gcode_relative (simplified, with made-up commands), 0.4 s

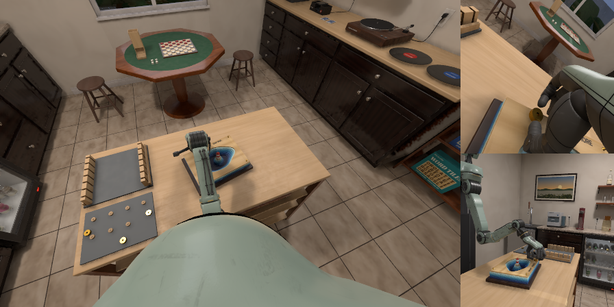R 675 92 67, 5 -1 -100, 98 21 4, 16, tips 22 31 129, 23 81 131, 8 52 89, -13 48 79. Base. Camera 103 -11 796, 59 -9 -80, -15 -99 0

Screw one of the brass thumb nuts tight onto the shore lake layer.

G91 G1 X2.8 Y0.5 Z0.7 A-7.6 B-2.0 C29.7 S16.7
